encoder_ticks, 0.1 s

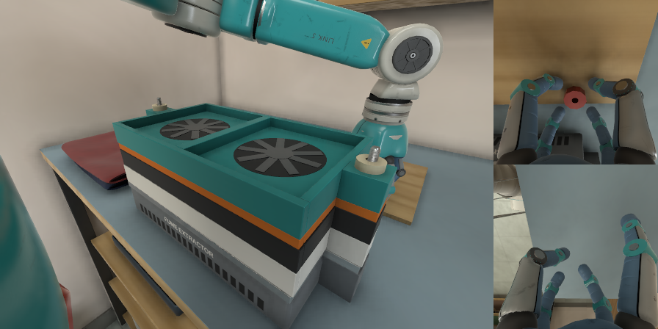R joints 87 44 -59 110 98 -101 121, 398 -115 229, 0 0 -100, 80 -61 0, 20, tips 0 -20 123, 75 0 122, 0 14 124, -32 0 123. L joints 77 40 -82 81 -94 76 17, 516 172 23, -1 0 -100, 77 -63 -1, 48, tips 0 30 123, 31 0 123, 0 -30 123, -31 0 123. Torso joints 422. Base. Head 47 27. Camera 140 67 244, 61 65 -45, 73 -68 0
3034,2553,1377,3296,3157,896,3427,20,0,-20,123,75,0,122,0,14,124,-32,0,123,2922,2502,1117,2964,977,2910,2239,48,0,30,123,31,0,123,0,-30,123,-31,0,123,422,0,0,2048,2583,2355

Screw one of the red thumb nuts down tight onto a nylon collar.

3032,2553,1376,3297,3156,897,3427,21,0,-20,123,75,0,122,0,14,123,-32,0,123,2926,2500,1105,2960,982,2901,2239,48,0,31,123,31,0,123,0,-30,123,-30,0,123,424,0,0,2048,2581,2355
